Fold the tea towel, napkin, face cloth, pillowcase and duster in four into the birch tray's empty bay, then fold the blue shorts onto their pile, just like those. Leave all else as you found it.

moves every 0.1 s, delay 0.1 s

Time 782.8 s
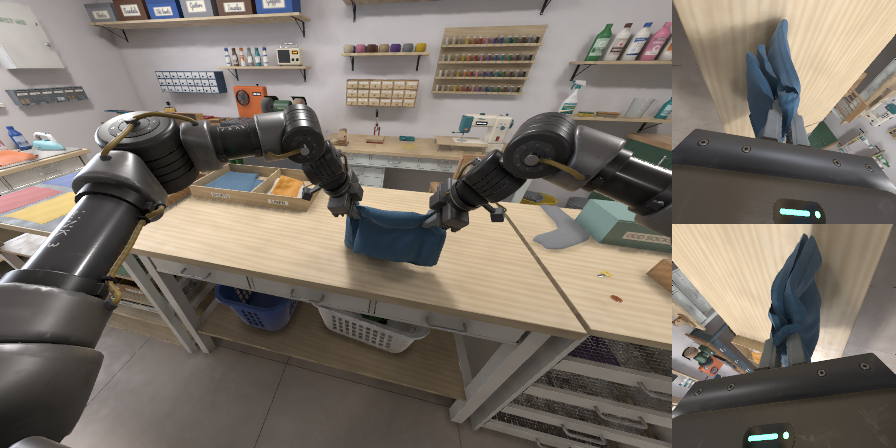C535 R562589372479582553479549415009e615541291 L518589383543582537521451584008e431532335

R503482515498500500500e482477504 L503481515498500501500
R504482515498500500500e482479504 L503481514
R504482514498501500500 L503482514498499501500
R503482515498501500500 L503483515498499501500
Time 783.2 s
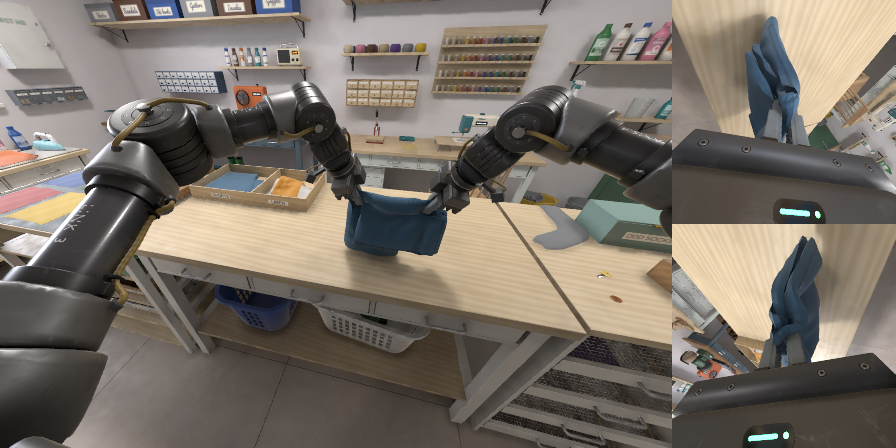C535 R563583379479584549479545413009e608534293 L520582390542584534522454586008e439528334

R504483515498500499500e474481504 L504483515
R504482515498500499500e471480504 L504482515499500501500
R503481514 L503482514499500501500
R501478507 L501477507500499500500
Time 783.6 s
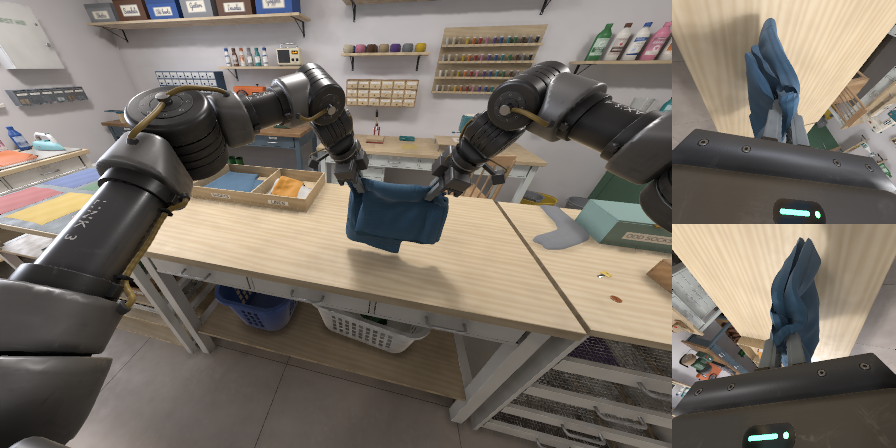C535 R565576385480586547479543412009e598527295 L521576396540586532522457587008e448524332

R500475499503501499500 L499475499502499500500
R499473493504501499500 L498472494504500499500
R499472492505500499500 L498472492505500499500
R498472493504500499500 L498472492504500499500
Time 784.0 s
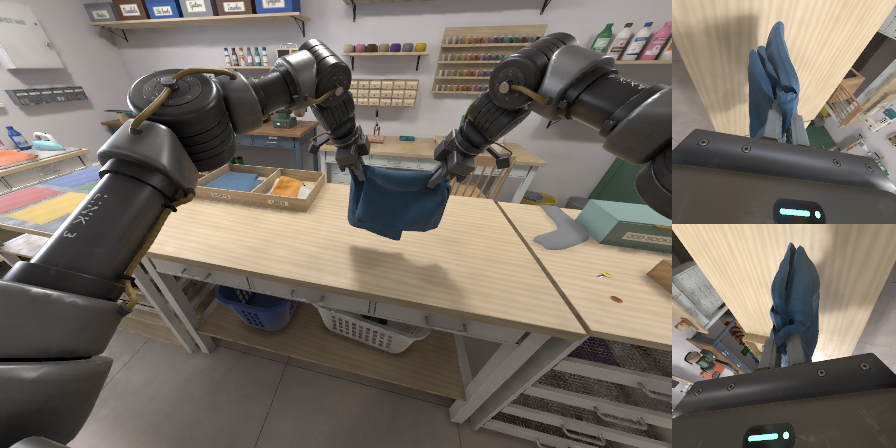C535 R565566386481585550478546414009e595521294 L521565397541584535521454586007e450518329

R498473494504500499500 L498473493504500499500
R499474494504500499500e504483489 L498474494504500499500
R499474494504500499500e504481487 L499474494504500499500
R499482495503500499500e502486491 L500482495503500499500
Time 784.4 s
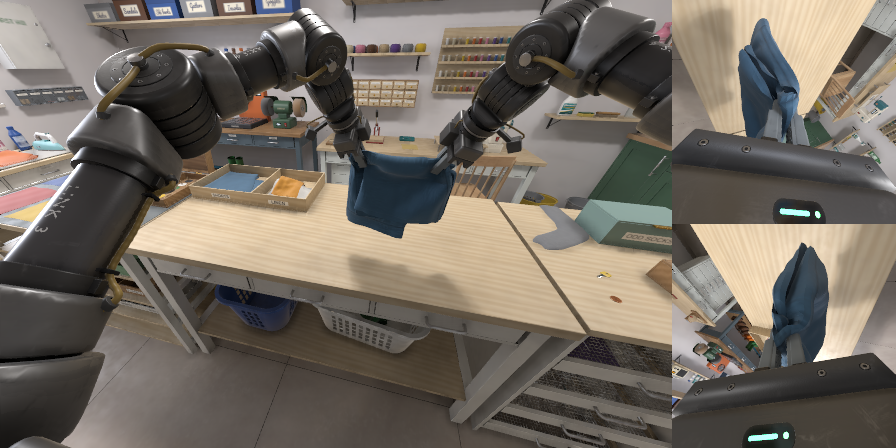C535 R565555383482582555479551417009e597514289 L521555394542582540521449583008e447513326

L500491497
hold
hold
R500500500
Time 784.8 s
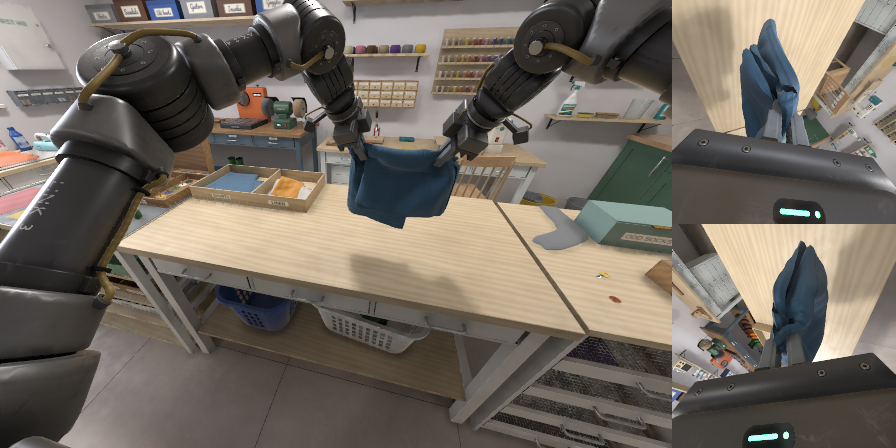C535 R564552383482581556479553418009e597513289 L521552393542580542520447582007e446512326

hold
hold
L499498498
hold
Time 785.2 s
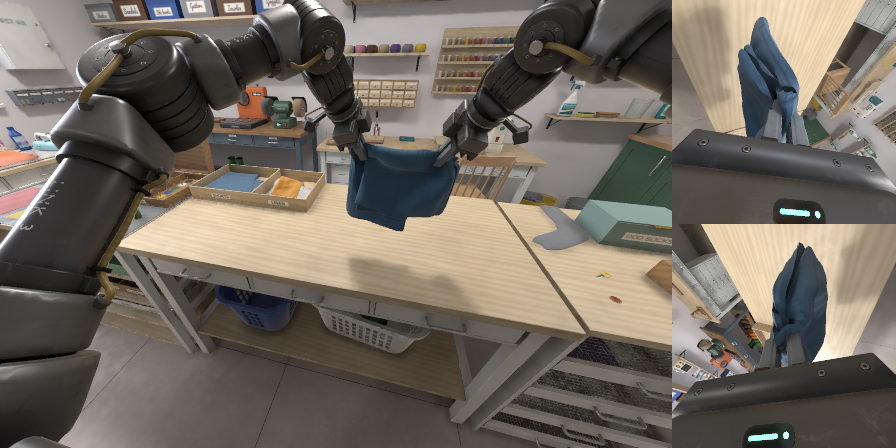C535 R564552383482581556479553418009e597513289 L521552394542581542520447582008e446512326

hold
hold
hold
hold
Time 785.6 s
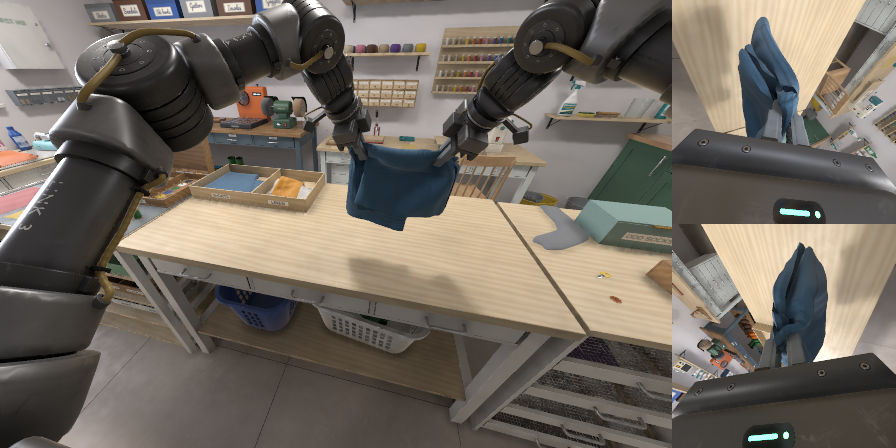C535 R564552383482581556479553417009e597513288 L521552393542581542520447582008e446512326

L500499499
hold
hold
hold
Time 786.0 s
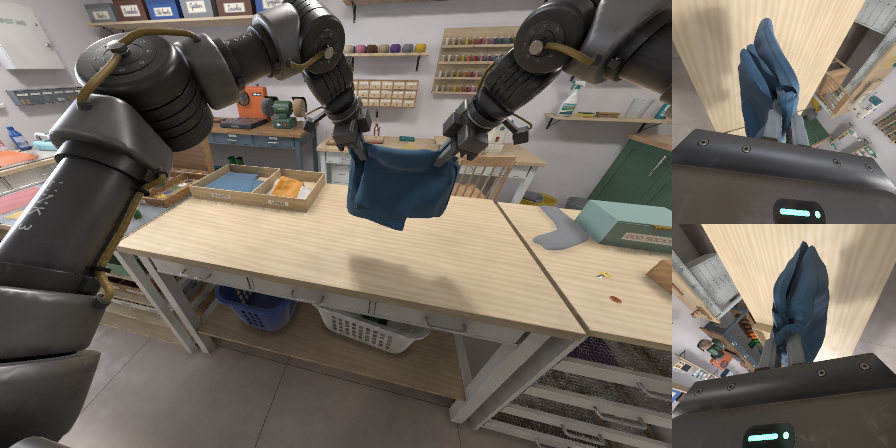C535 R564552383482581556479553418009e597513288 L521552393542581542520447582008e446512326

hold
hold
hold
hold
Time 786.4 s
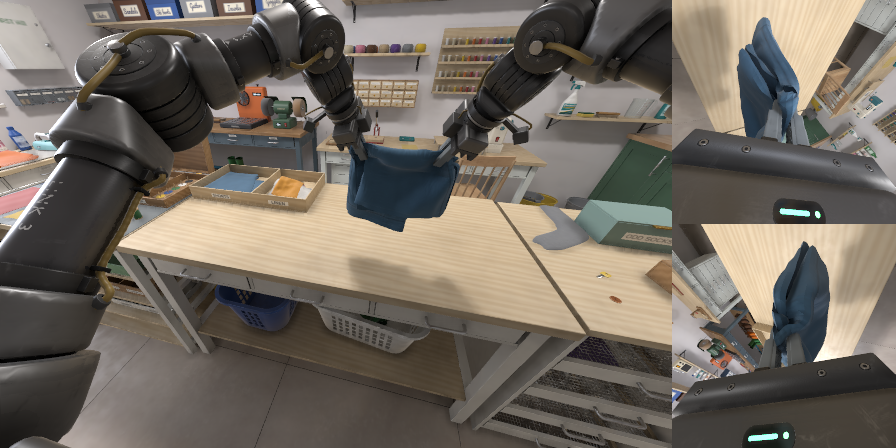C535 R564552383482581556479553418009e597513289 L521552393542581542520447582008e446512326

hold
hold
hold
hold
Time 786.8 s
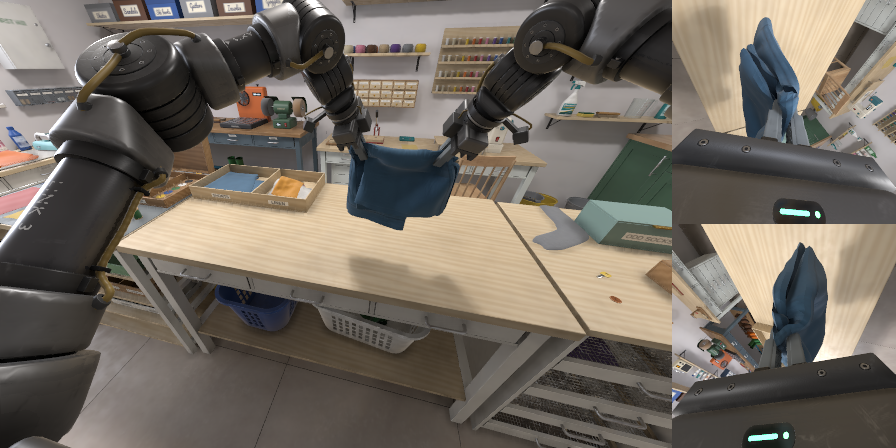C535 R564552383482581556479553418009e597513288 L521552393542581542520447582008e446512326

hold
hold
hold
hold
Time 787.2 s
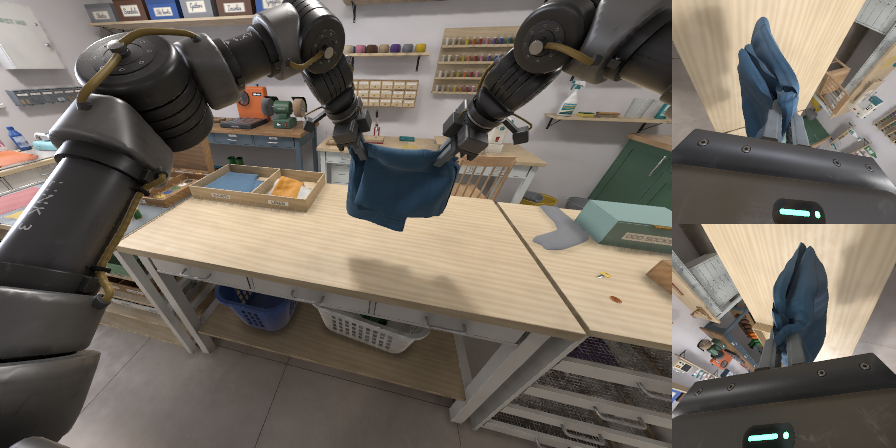C535 R564552383482581556479553418009e597513288 L521552393542581542520447582008e446512326

hold
hold
hold
hold
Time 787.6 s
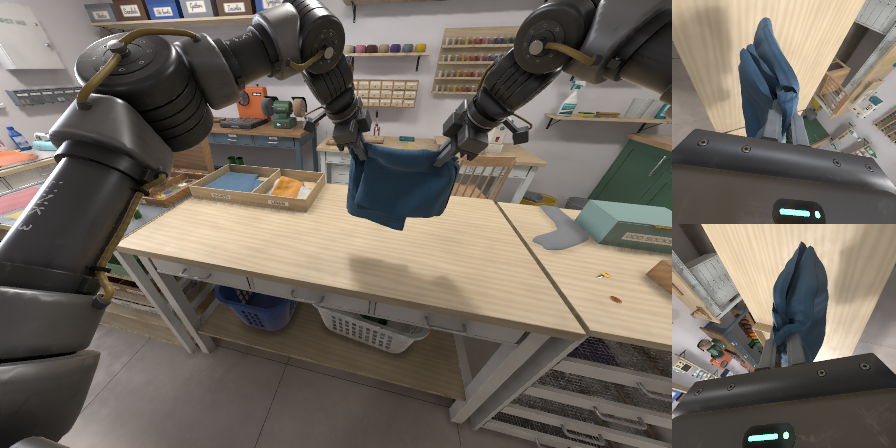C535 R564552383482581556479553418009e597513288 L521552393542581542520447582008e446512326

hold
hold
hold
hold
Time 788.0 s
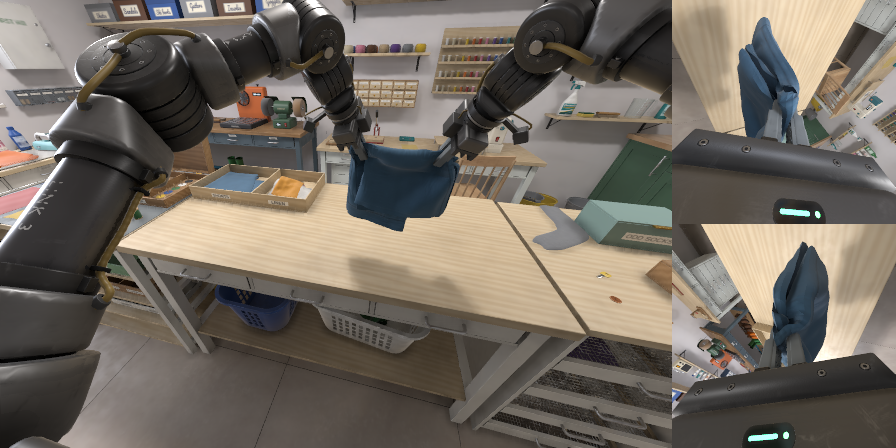C535 R564552383482581556479553418009e597513288 L521552393542581542520447582008e446512326

hold
hold
hold
hold
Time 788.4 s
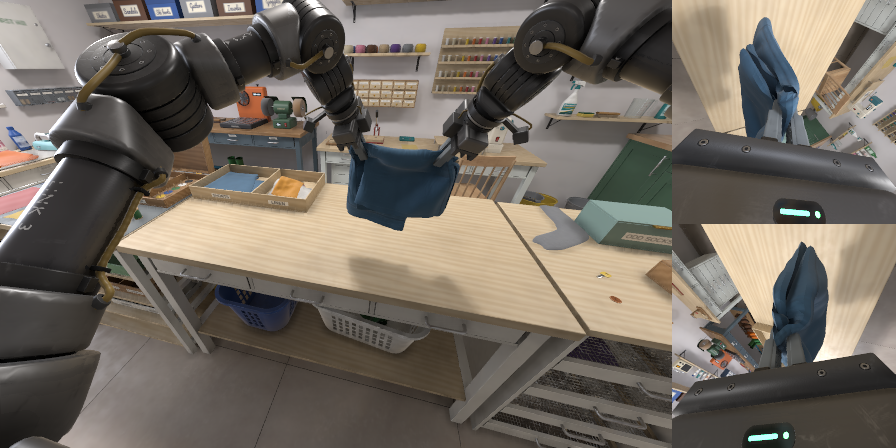C535 R564552383482581556479553418009e597513288 L521552393542581542520447582008e446512326

hold
R498497488498500500500e510493496 L497497488498500500500e490493501
R495495476497500500500e515487490 L494495476497500501500
R493493468496500501500e516484485 L492493468496500501500
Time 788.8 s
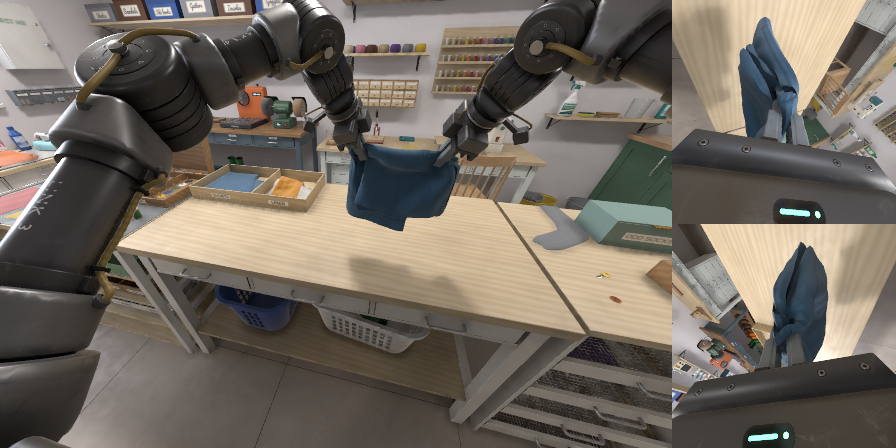C535 R564553381482581555479552417009e598513288 L520553392542581541520448583008e445512326

R492494466496500501500e511485483 L492494466496500501500e485490493
R493494468496500501500e509484483 L492493468495500501500e485486490
R493495469495500501500e508486484 L493494469495500501500e486483488
R493495469495500501500e507487485 L493494469495500501500e486484488
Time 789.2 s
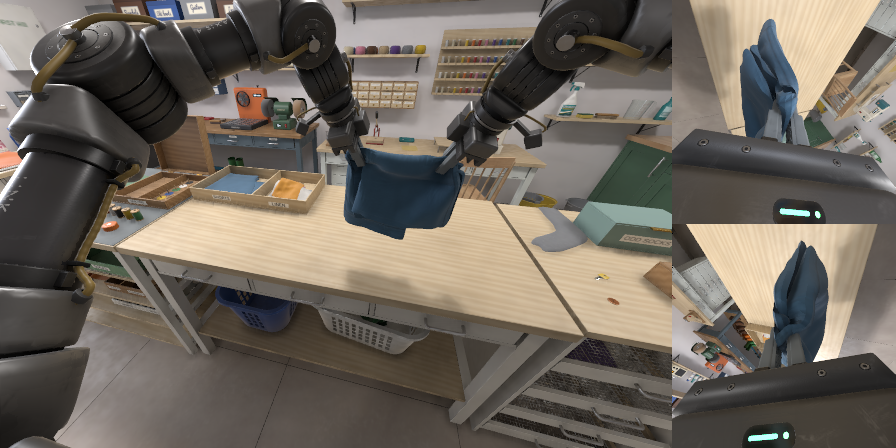C535 R561552369481584552479548415009e604508282 L517552380541583537521452585007e438509324

R493494469495500501500e506486484 L493494469496500501500e487487489
R493494469496500501500e506487484 L492493469496501501500e487487488
R492494469496499501500e505487484 L492494469495501501500e488486487
R493494468495499501500e504486483 L492495469495500501500e489488488
